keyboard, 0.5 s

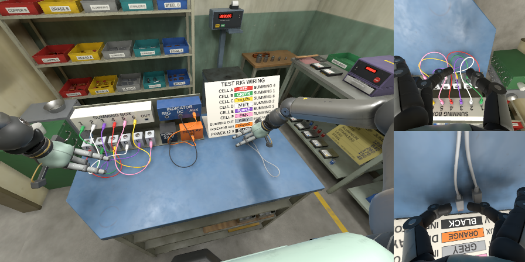R 297 654 565, -22 93 28, -93 -11 -35, 26, tips 0 -23 129, 23 102 129, 0 21 131, -23 102 129. L -417 480 284, 0 98 21, -100 1 -1, 24, tips 0 22 144, 23 -101 131, 0 -20 147, -23 -102 129. Base. Camera 1516, 0 72 69, 100 0 0

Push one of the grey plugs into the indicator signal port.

R> d5 f7 s11
